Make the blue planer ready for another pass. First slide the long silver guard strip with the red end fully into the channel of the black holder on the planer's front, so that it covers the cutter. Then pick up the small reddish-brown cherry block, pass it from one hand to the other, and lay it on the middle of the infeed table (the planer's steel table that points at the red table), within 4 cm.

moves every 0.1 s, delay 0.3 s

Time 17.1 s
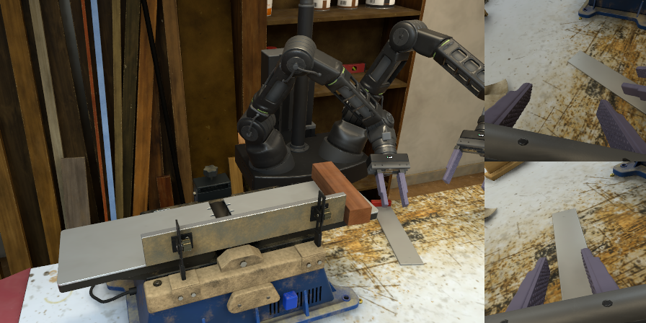C529 R607669490501557418400500499055e541576544 L646646478451566443443525578091e631571580

R496515512e511502509
R498519503500500500493
R498519499
R499514500
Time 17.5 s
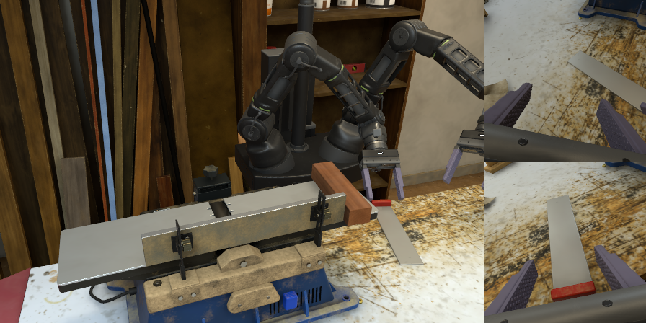C529 R605673500501557418400500499080e544575549 L646646478451566443443525578091e631571579

R499507501
R499502501
hold
R499499501500500500472
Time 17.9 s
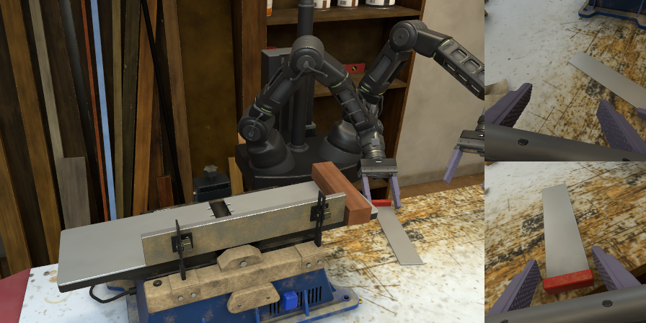C529 R605680499501557418400500499073e548578548 L646647478451566443443525578091e631571580

R499499501
hold
hold
hold
hold
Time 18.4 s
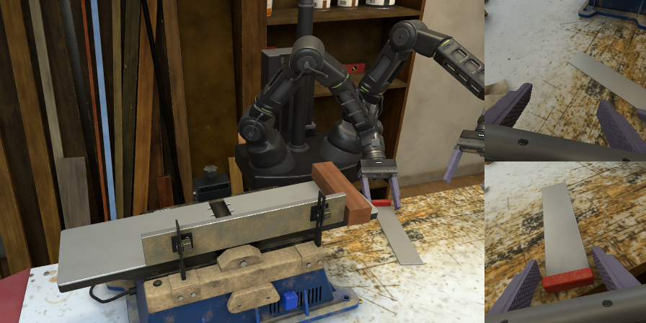C529 R605680499501557418400500499072e548578549 L646647478451566443443525578091e631571580

R499498500
R499492500
R499485499
R498480499 L498498501
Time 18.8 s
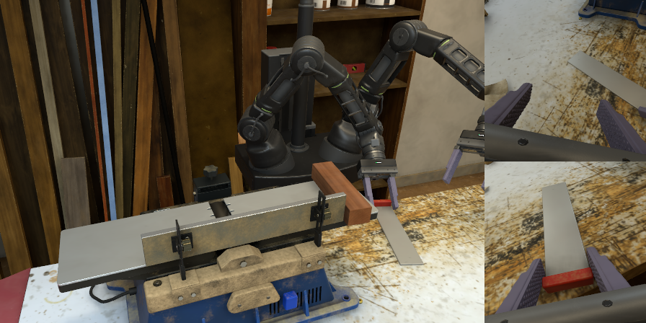C529 R605680499501557418400500499060e548578549 L646647478451566443443525578091e631571580

R499478499
R499481499
R499485499
R499491499
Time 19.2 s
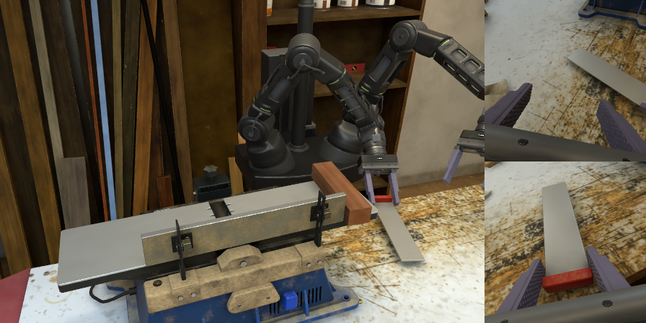C529 R605673499501558418400500499060e543575549 L646646478451566443443525578091e631571580

hold
hold
hold
R498492495498499499500
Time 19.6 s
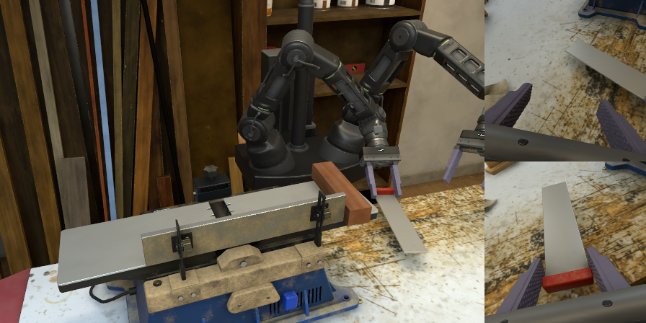C529 R605669498501558418400500499060e540574550 L646646478451566443443525578091e631571580

R497484487497497497500
R496477481496495496500
R495471476495495495500
R494465471494494493500
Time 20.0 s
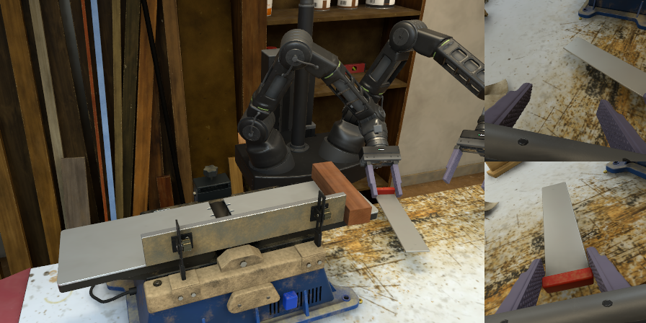C529 R604666495504556417400502497060e537573550 L646646478451566443443525578091e631571580

R492461469493493492500
R490458468493493492500
R488456469493493492500
R485456471493492493500
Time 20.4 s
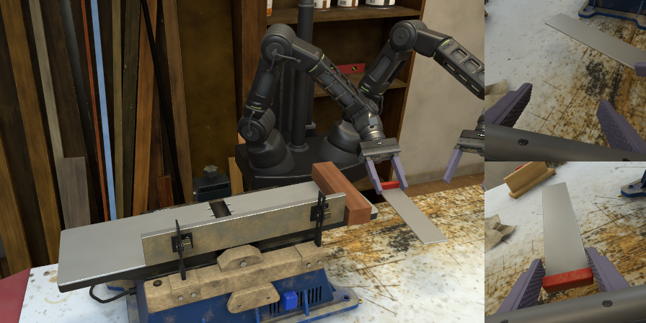C529 R602651483518548414402511486060e522569551 L646646478451566443443525578091e631571580

R483456473493492494500
R480457475493493494500
R476457477493493495500
R472458480493492496500
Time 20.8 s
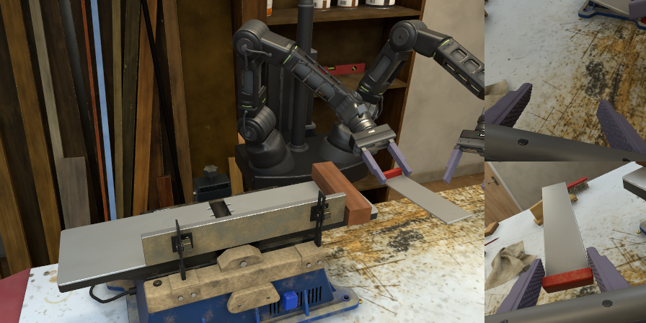C529 R596632469533538414406519472060e503567556 L646646478451566443443525579091e631571580

R467461483493493497500
R463464487494494498500
R460466491495494498500
R457470494495494498500
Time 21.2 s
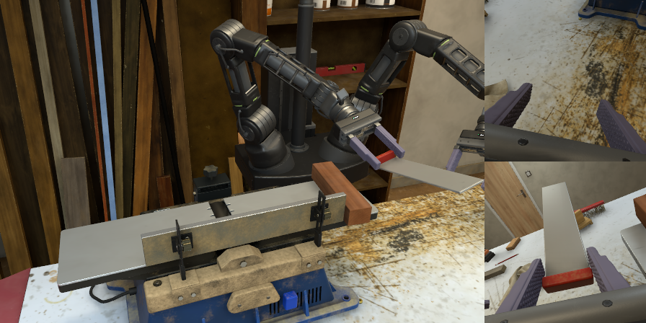C529 R584614460546527416412521458060e487569565 L646646478451566443443525579091e631571580

R454474497495495499500
R451478501496497500500
R450481505496497500500
R451485508496497500500
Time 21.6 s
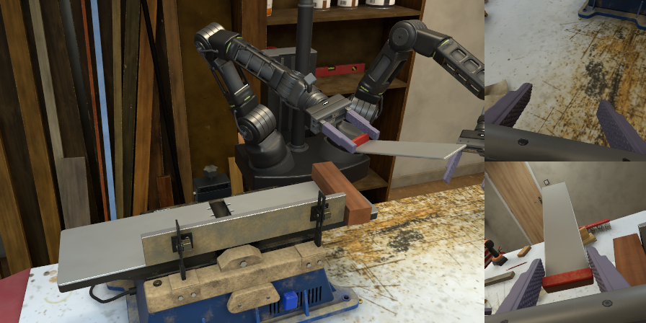C529 R565602457555521419417519448060e475574577 L646646478451566443443525579091e631571580

R450488511497498500500
R450492514498499500500e500510535
R450494517498500501500e503510534
R451497519e502513532
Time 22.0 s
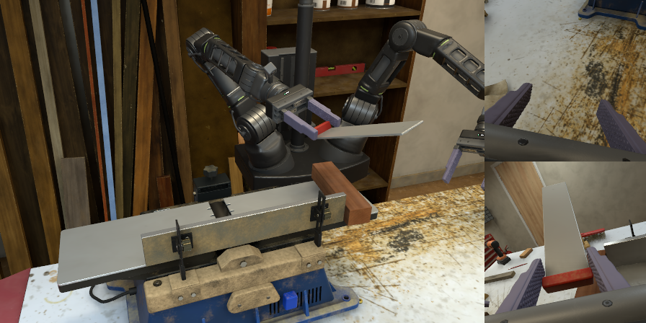C529 R542595460559518421419516443060e468581592 L645646478451566443443525579091e631571580

R452500521499502501500e504514531
R453501523500502502500e507513530
R454503525500503503500e510512529
R455505527500504503500e512513527
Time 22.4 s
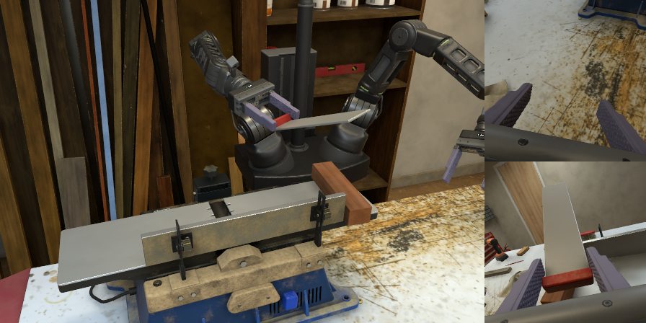C529 R520595469558517421419513443060e470586607 L645646478451566443443525579091e631571580

R456506529501504503500e515511526
R457507530502504504500e517510524
R458508531502505504500e519509522
R460509532503506504500e520509520
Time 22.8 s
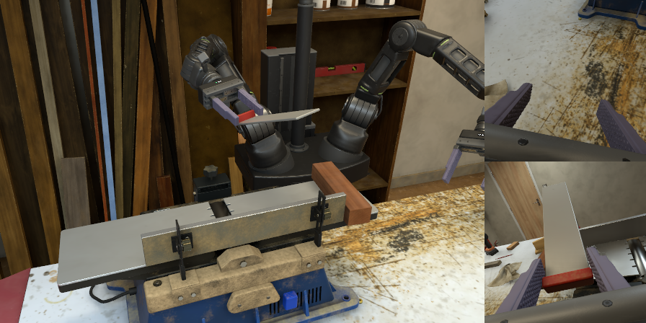C529 R500597482554522418416510447060e476592620 L645646478451566443443525579091e631571579

R461510534504506505500e520509518
R461512535504506505500
R463513535504506505500
R465516536506506505500
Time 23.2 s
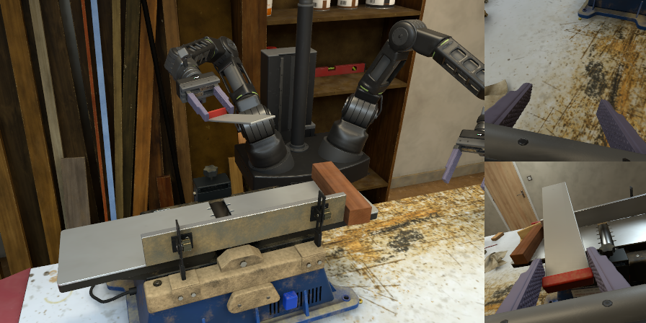C529 R482602497545530416411506455060e486596630 L645646478451566443443525579091e631571579

R467520537507506505500
R471526534509506506500
R476530529510505506500e514498502
R486532518510503505500e509497500
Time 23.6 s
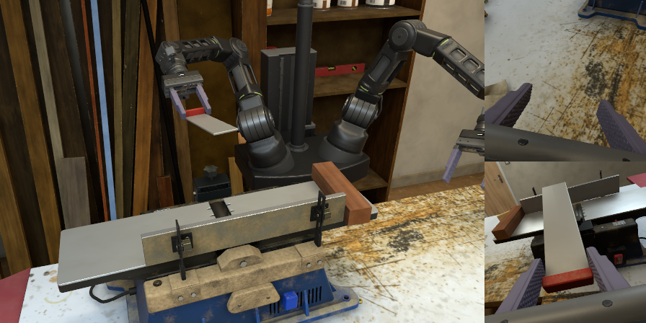C529 R466610514535541416407502463060e496598635 L645646478451566443443525578091e631571580

R495531507508503504500e507496497
R500524498504502502500
R502515494501500501500
R502507496
